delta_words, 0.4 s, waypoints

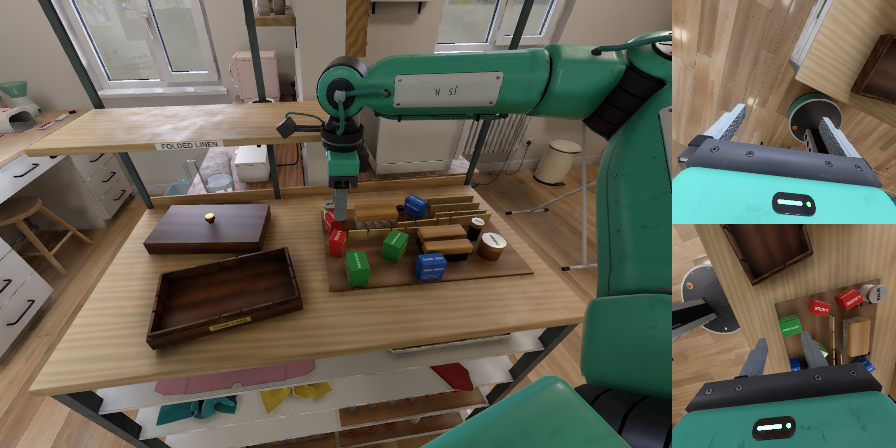R 6 309 437, -3 100 1, -6 -1 100, 50. L -580 278 169, 0 100 0, 92 0 38, 110. Base. Head -23 39. Camera 545, 0 63 77, 100 0 0

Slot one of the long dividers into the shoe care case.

R right 37 down 20 away 23 cw 22 close 11 L right 0 tipaway 0
